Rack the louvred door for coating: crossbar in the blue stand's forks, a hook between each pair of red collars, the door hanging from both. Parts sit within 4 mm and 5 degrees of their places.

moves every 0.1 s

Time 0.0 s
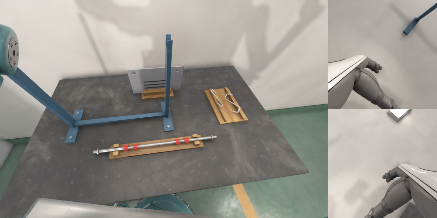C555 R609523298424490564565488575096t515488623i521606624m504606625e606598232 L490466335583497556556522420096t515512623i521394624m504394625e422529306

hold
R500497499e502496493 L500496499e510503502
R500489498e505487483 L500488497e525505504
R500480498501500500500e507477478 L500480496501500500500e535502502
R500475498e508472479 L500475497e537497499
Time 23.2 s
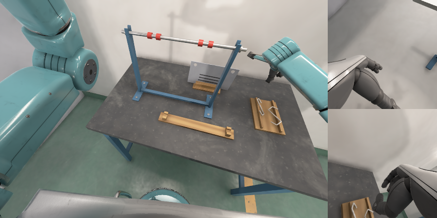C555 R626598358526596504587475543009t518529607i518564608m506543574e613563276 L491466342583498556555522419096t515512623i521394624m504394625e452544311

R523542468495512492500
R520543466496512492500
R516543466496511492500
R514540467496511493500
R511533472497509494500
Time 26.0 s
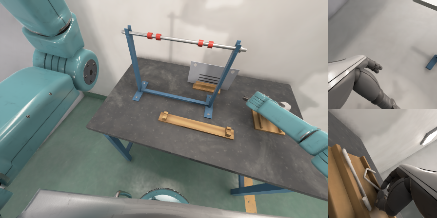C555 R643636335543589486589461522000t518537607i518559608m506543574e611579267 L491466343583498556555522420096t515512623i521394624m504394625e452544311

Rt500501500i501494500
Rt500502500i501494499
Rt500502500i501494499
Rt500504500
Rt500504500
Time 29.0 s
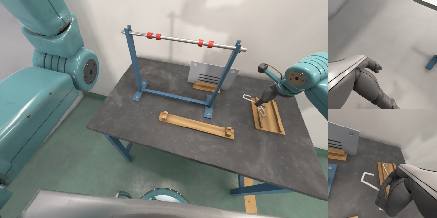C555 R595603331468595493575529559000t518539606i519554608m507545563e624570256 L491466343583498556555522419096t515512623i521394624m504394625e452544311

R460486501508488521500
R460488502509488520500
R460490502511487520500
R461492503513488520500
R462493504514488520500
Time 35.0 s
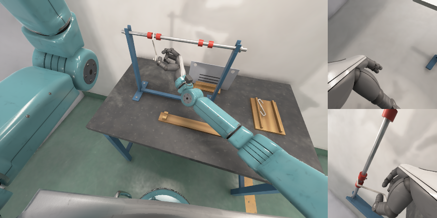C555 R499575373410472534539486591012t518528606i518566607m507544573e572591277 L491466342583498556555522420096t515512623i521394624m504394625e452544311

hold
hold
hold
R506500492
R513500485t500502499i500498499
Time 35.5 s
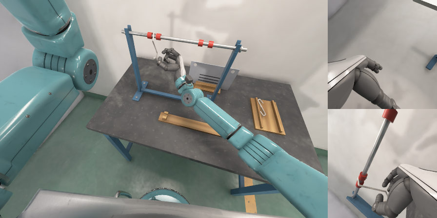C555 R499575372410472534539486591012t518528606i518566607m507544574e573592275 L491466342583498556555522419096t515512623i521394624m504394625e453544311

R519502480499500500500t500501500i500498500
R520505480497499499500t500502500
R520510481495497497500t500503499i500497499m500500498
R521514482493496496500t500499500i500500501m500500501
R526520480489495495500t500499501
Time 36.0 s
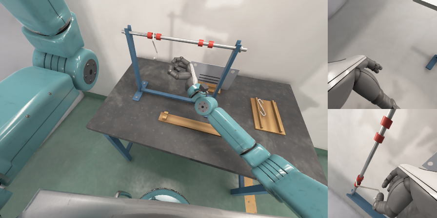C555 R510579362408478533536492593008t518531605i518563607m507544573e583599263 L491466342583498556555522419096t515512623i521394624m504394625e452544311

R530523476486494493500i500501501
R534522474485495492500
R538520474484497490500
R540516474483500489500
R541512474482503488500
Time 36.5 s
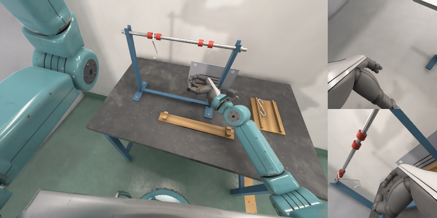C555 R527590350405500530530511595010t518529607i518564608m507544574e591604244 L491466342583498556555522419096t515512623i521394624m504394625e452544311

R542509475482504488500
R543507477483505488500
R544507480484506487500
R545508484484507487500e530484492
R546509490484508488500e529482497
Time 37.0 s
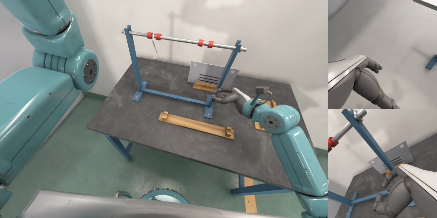C555 R553597337413535534546533583010t518529607i518564608m507544574e604599234 L491466342583498556555522419096t515512623i521394624m504394625e452544311

R547512495485508488500
R548514498487508488500
R549515500487509488500
R549515503487509488500
R549516505488509488500
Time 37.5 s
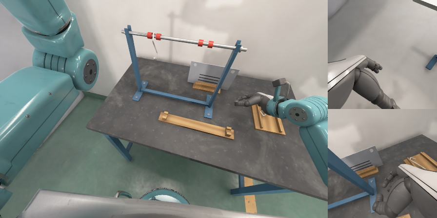C555 R580605336429561535566539564010t518529607i518564608m507544574e615591236 L491466342583498556555522419096t515512623i521394624m504394625e452544311

R549517506488509489500
R549517507488509489500
R549517508488509488500
R548518509489509489500
R549519510489509489500
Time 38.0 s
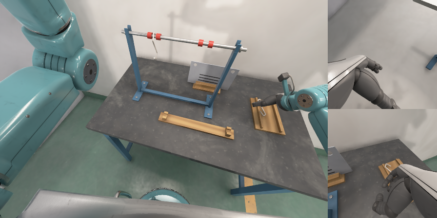C555 R607615340449581530583536543010t518529607i518564608m507544574e619584243 L491466342583498556555522420096t515512623i521394624m504394625e452544311

R548519511489509489500
R545518511490508489500
R541516510492508490500
R532513508494506492500
R521509506496504495500
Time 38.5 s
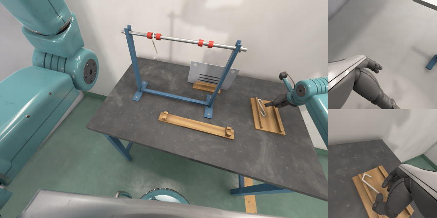C555 R631624344468592521593527525010t518529607i518564608m507544574e618581255 L491466342583498556555522420096t515512623i521394624m504394625e452544311

R510504504498502497500
hold
R500501500
hold
R500501500t500503500i500498500
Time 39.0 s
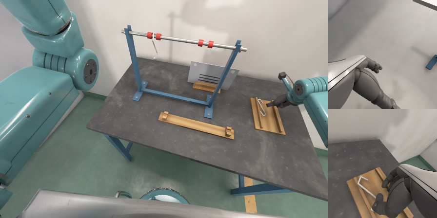C555 R634626345471594519594525523010t518529607i518564608m507544574e617580257 L491466342583498556555522420096t515512623i521394624m504394625e452544311

R498508502500500497500t500503499i500498499m500500499
R496516503499500495500i500498500m499500500
R495521504499500495500i500498499m500500499
R496521505499500496500t500503499i500497499m500500497
R496518504t500499500i500499500m500499500
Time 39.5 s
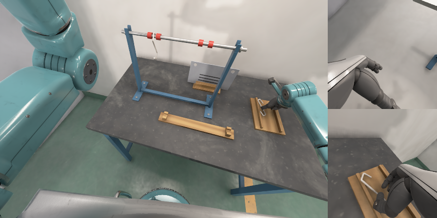C555 R632634347477596518595519523005t518533606i518562607m506544573e613583259 L491466342583498556555522420096t515512623i521394624m504394625e452544311

R497513502500500499500t500499501i500500501m500500501
R498507501
hold
hold
hold
Rt500505501i501495500
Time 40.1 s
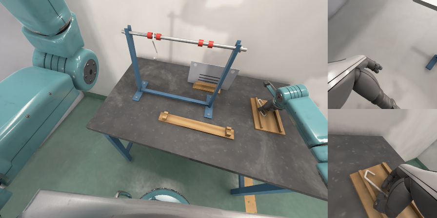C555 R631637348478596518596518523005t518532606i518562608m506544574e612584260 L491466342583498556555522420096t515512623i521394624m504394625e452544311

Rt500505500
Ri500495500
Ri500495500
Ri500495499
Rt500501500i501495499
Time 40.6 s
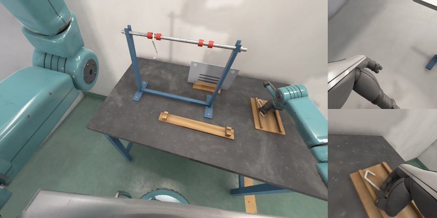C555 R631637348478596518596518523000t518537606i519555608m506544574e612584260 L491466342583498556555522420096t515512623i521394624m504394625e452544311

Rt500502500i500500499
Rt500498500i500499500
Rt500500499i500498499m500500499
Rt500502498i501495498m500500497
Rt500504498i501495497
Rm500500497
Rm500500497
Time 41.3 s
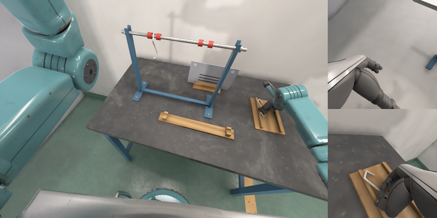C555 R631637348478596518596518523000t518537606i519553608m507544571e612584260 L491466342583498556555522420096t515512623i521394624m504394625e452544311

Rm500500497
Rt501505498m500500497
Rm500500497
hold
Rm500500497
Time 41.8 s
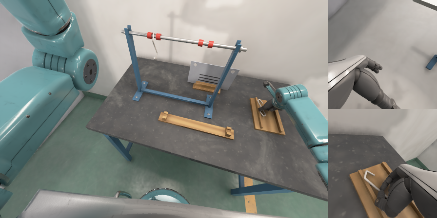C555 R631637348478596518596518523000t518537606i519553608m507544567e612584260 L491466342583498556555522420096t515512623i521394624m504394625e452544311

hold
R500496500i501495498m500500497e503496500
R500489500e505494500
R500482500e506494500
R498478501
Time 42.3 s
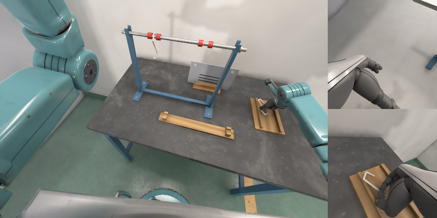C555 R631633348478596518596518523000t518537606i519552608m507544563e614582259 L491466343583498556555522419096t515512623i521394624m504394625e452544311

R493473501503499502500
R485466502507498504500
R477461502510497505500
R472457503512497507500
R469455504513497508500
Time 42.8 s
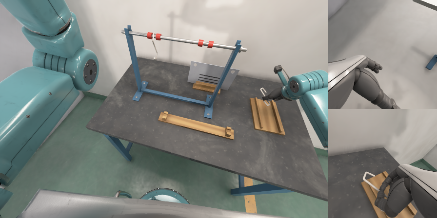C555 R622614349470591530593521529000t518537606i519552608m507544563e617581255 L491466343583498556555522419096t515512623i521394624m504394625e452544311

R468455504513497508500
R468456503513496508500e503499496
R467456502513496508500
R466457500513496508500
R465458498514495508500
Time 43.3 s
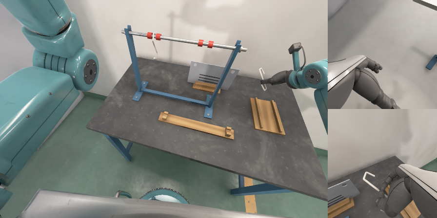C555 R605592351457577547588525540000t518537606i519552608m507544563e617581254 L491466343583498556555522419096t515512623i521394624m504394625e452544311

R465458497514495508500
R465459496513495508500
R464459495513495508500
R464460494513495508500e493503507
R463461492513494508500e493502509
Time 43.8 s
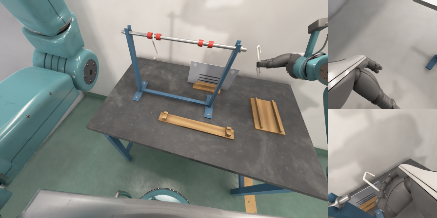C555 R584567349441554560580525555000t518537606i519552608m507544563e614584256 L491466343583498556555522420096t515512623i521394624m504394625e452544311

R462462492513494508500
R460466493513494509500
R457471494514494509500
R454480497516495510500
R452490500517496511500
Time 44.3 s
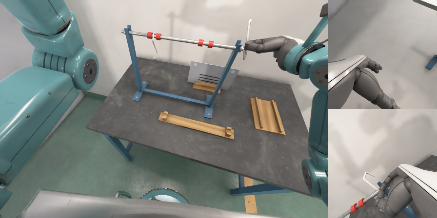C555 R561549345428527564570522569000t518537606i519552608m507544563e604589262 L491466342583498556555522420096t515512623i521394624m504394625e452544311

R452502505517497512500
R453513508516498512500e456532480
R458521510515499511500e457529475
R466523509512499509500
R474522508509500508500e472516481
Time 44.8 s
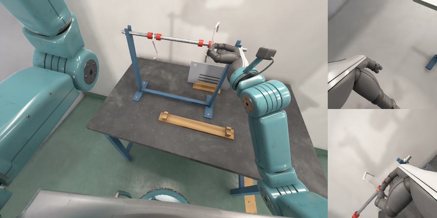C555 R537554349424495564563515576000t518537606i519552608m507544563e582604253 L491466343583498556555522420096t515512623i521394624m504394625e452544311

R481518506507500506500e484509487
R488512504504500503500e494504493
hold
hold
hold
hold
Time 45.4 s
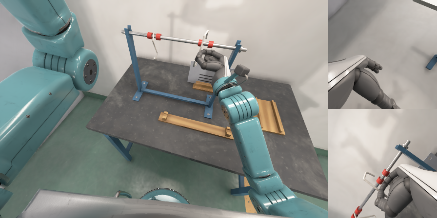C555 R532559351425486564563513577000t518537606i519552608m507544563e578606249 L491466343583498556555522420096t515512623i521394624m504394625e452544311

R500500500
R500500501
hold
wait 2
R503502503500499499500
R506504507501497497500
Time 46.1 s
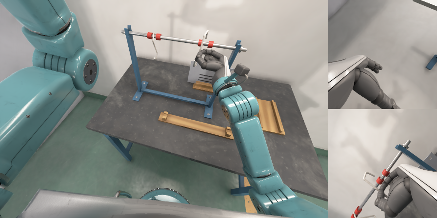C555 R532559351424486564562513577000t518537606i519552608m507544563e579606250 L491466343583498556555522420096t515512623i521394624m504394625e452544311

R507506510
R507508511500499498500
R506509512
R506509512
R506510510
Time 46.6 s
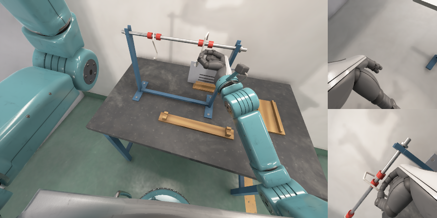C555 R535563357422489562561511579000t518537606i519552608m507544563e584604252 L491466343583498556555522420096t515512623i521394624m504394625e452544311

R504512507
R501512503
R499511499
R499509497
R499507497
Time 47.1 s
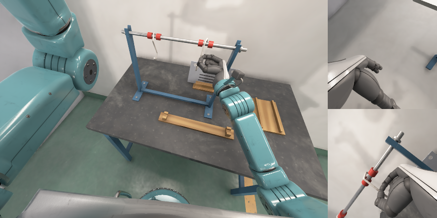C555 R536570359422489562561511579000t518537606i519552608m507544563e583605250 L491466343583498556555522419096t515512623i521394624m504394625e452544311

R499505498
hold
hold
hold
R501501499t500502499i500498499
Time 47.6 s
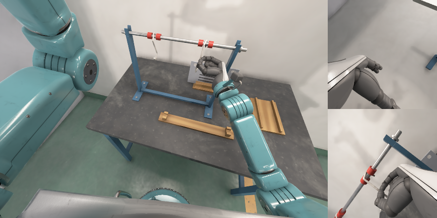C555 R536571358422488562561511579000t518537606i519552608m507544563e583605249 L491466343583498556555522419096t515512623i521394624m504394625e452544311

R503501497t499500500i500499500
R506502494t500499500i500501500
R509502492t500498500i500502500
R511501491t500497500i500503500
R511501492t500496500i499505500m500500501
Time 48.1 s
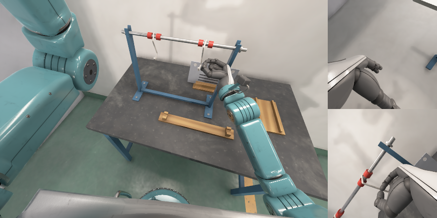C555 R540571355422489562561511579000t518535606i519555608m507544563e586605246 L491466343583498556555522419096t515512623i521394624m504394625e452544311

R507501495t500491501i499511499m500499506
Rt499492500i498511499
Rt499495500m500500506
Rm499500506
Ri500501500
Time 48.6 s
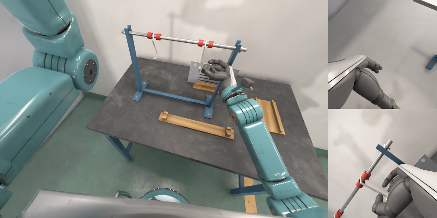C555 R542572354422489562561511579012t517527606i517566608m506543572e588605244 L491466343583498556555522420096t515512623i521394624m504394625e452544311

hold
hold
Rm500501501
hold
hold
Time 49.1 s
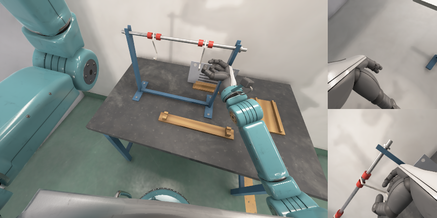C555 R542572354422489562561511579012t517527606i517566608m506544574e588605244 L491466343583498556555522420096t515512623i521394624m504394625e452544311

hold
R506500492t500497500i500503500
R512500485500499500500e518497485
R514499480502497499500e526493482
R512497480504495497500
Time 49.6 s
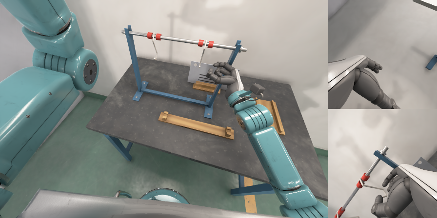C555 R546571348420488559559509581016t517525606i518568608m506544574e594604239 L491466343583498556555522419096t515512623i521394624m504394625e453544311

R508496482507492495500i499502500
R502493484510488493500
R495490484513482490500
R492487484516479487500
R495482487518478485500
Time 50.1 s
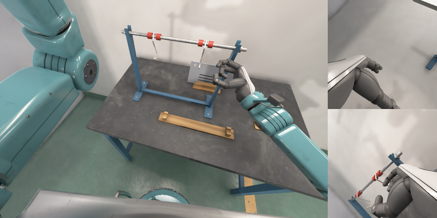C555 R544567339407492536537484592017t517525606i517570608m506544574e615590239 L491466343583498556555522419096t515512623i521394624m504394625e452544311

R500476491519479484500
R507469497520483482500
R512463502520487482500
R517459507519490482500
R520458510518493483500e510459515
